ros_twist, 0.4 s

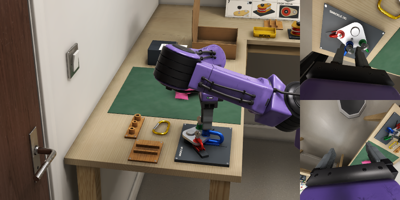R 345 -99 352, 0 0 -100, 0 100 0, 94. L 420 243 84, 0 0 -100, 89 -46 0, 35. Camera -700 1032 839, 79 -42 -45, -47 -88 0

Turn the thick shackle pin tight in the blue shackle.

right_twist: {linear: {x: 0.000, y: 0.000, z: 0.000}, angular: {x: 0.00, y: 0.00, z: 0.00}}
right_gripper: {position: 0.094}
left_twist: {linear: {x: 0.000, y: 0.000, z: -0.001}, angular: {x: 0.01, y: 0.00, z: 2.27}}
left_gripper: {position: 0.035}
